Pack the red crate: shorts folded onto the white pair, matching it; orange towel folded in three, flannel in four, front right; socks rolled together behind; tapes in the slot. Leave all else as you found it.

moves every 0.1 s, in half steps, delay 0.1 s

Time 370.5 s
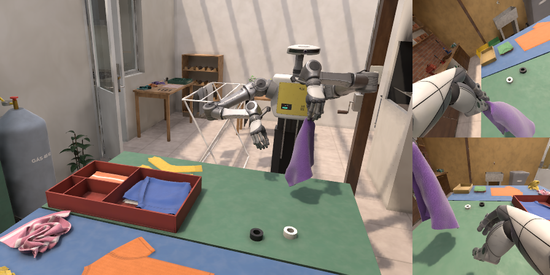C520 R584643623553579469449500414040t514523634i525579635m506579635r488579631e512625724 L621590575501600500492500600000t517460635i527447635m506446636r488449632e704556626

R518502496485510479500t500499500i500501500m500501500r500501500 L492490490498484500500t505462482
R520502496486512481500 L491490488498484500500t505462482
R520502496486512481500t500499500r500501500 L491492488500484500500t505462482
R519502494486512481500 L491492488500484500500t505462482
R521504493484512481500t500499500i500501500m500501500 L489490488498482500500t505463482
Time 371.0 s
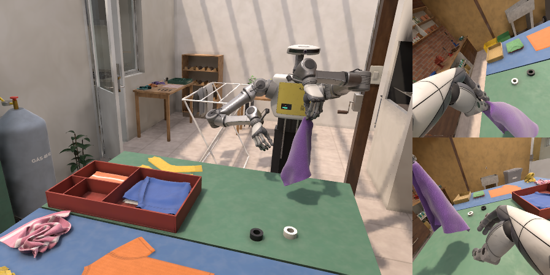C520 R589643620562563454440500420042t514522634i525580635m506580635r489581631e519640729 L617588571501600501477500597000t517460635i527447635m506446636r488449632e695555627

R523502491484514481500 L491490488498482500500t505463482e459492509
R525502491484514481500 L491492488498482500500t505463482
R527502490484514481500 L493492487498482500500t505463482
R527504490484512483500t500499500r500501500e557560508 L494492489500484500500t505463482
R523502491484512485500e555550507 L494492491500486500500t505463482
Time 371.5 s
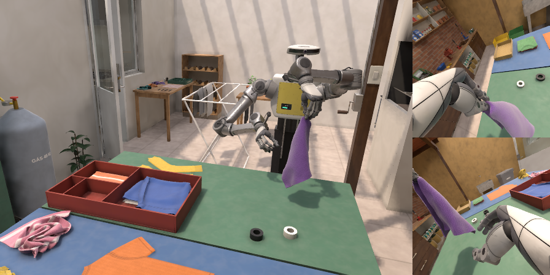C520 R595643617565545438431500428043t514521634i525581635m506581635r489581631e533658732 L614586567500600500461500592000t517460635i527447635m506446636r488449632e684553629

R521502491487510486500 L494494493498486500500t505463482
R517502494490508490500 L497496495498490500500t505463482
R512500497492506493500 L499496496498494500500t505463482
R506498499 L502496498498496500500t505463482
Lt505463482
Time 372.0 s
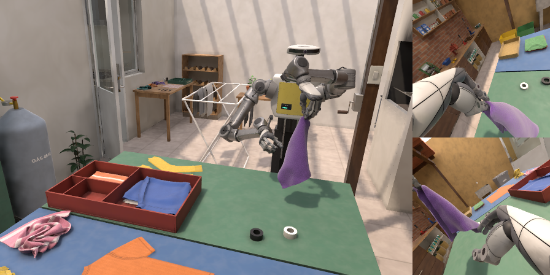C520 R598643615564534431426500432044t514521634i525581635m506581635r489582631e542665733 L613586565500600500454500589000t517460635i527447635m506446636r488449632e679553631

R502498502 L503498503t505463482
Lt505463482
Lt505463482
Lt505463482
Lt505463482
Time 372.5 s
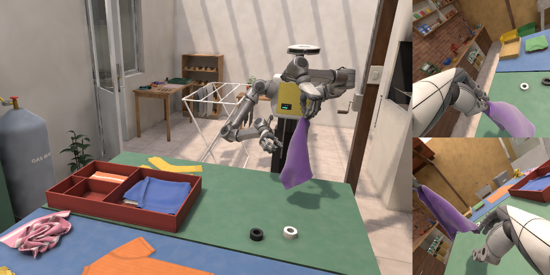C520 R598643615564534431426500432044t514521634i525581635m506581635r489582631e542666733 L613586565500600499454501589000t517460635i527447635m506446636r488449632e679553631

Lt505463482
Lt505463482
Lt505463482
Lt505463482
Lt505463482
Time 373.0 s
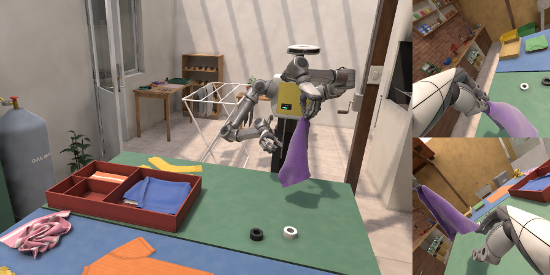C520 R598643615564534431426500432044t514521634i525581635m506581635r489582631e542665733 L613586565500600499454501589000t517460635i527447635m506446636r488449632e679553631

Lt505463482
Lt505463482
Lt505463482
Lt505463482
Lt505463482
